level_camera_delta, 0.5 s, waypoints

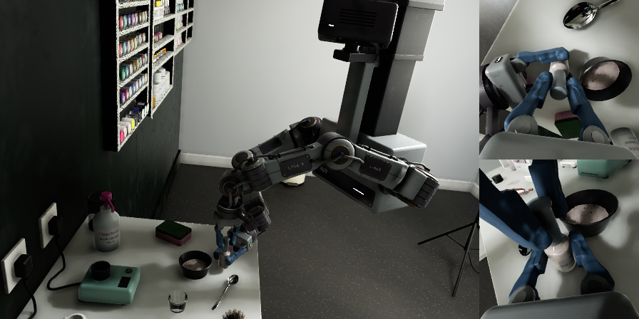R 28 685 929, -55 26 -79, -82 0 57, 24. L 30 635 931, 0 100 0, -88 0 -48, 17. Base. Camera 718, 4 39 92, 99 -11 0

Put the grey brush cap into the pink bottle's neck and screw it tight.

R501500500500500500476 L500500500500638501494 B500500500
